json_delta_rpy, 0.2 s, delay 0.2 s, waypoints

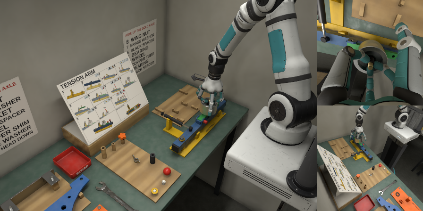R 444 -207 147, 2 2 -100, -64 -77 -3, 15, tips 0 -14 132, 90 -29 145, 9 13 133, -9 13 132, -89 -29 145. Base. Camera -17 802 953, 49 -62 -61, -78 -63 2

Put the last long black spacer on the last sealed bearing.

{"arm": {"position": {"x": 0.3, "y": 0.2, "z": 0.1}, "rotation": {"roll": 0.0, "pitch": -0.1, "yaw": 0.4}, "grip": 0.12, "thumb": {"thumb_x": 0.0, "thumb_y": -1.7, "thumb_z": -0.6}, "index": {"index_x": 1.6, "index_y": -0.1, "index_z": 0.0}, "middle": {"middle_x": 1.5, "middle_y": 2.2, "middle_z": -0.7}, "ring": {"ring_x": -1.4, "ring_y": 1.3, "ring_z": -0.7}, "little": {"little_x": 0.2, "little_y": 0.1, "little_z": 0.1}}, "base": {"forward": 0.0, "left": -0.5, "turn_left": 0.0}}
